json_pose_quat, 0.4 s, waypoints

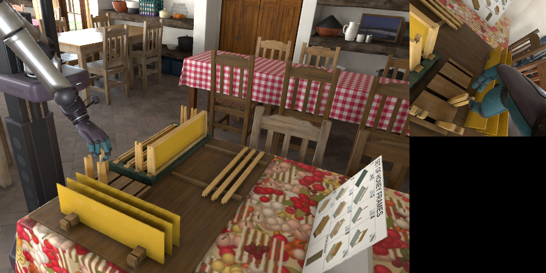R 458 -110 932, 0 0 -100, 100 0 0, 24, tips 15 27 124, 24 66 125, 7 67 125, -10 40 66, -21 39 60. Base. Camera 1234 -802 1526, -41 79 -45, 88 48 5
{"arm": {"position": [0.458, -0.110, 0.932], "rotation": [0.001, 0.706, 0.709, -0.002], "gripper": 0.024, "thumb": [0.015, 0.027, 0.124], "index": [0.024, 0.066, 0.125], "middle": [0.007, 0.067, 0.125], "ring": [-0.010, 0.040, 0.066], "little": [-0.021, 0.039, 0.060]}, "base": [0.000, 0.000, 0.000]}

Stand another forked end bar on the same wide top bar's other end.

{"arm": {"position": [0.458, -0.107, 0.918], "index": [0.024, 0.067, 0.125], "middle": [0.007, 0.066, 0.125], "ring": [-0.010, 0.040, 0.065], "little": [-0.021, 0.039, 0.059]}}
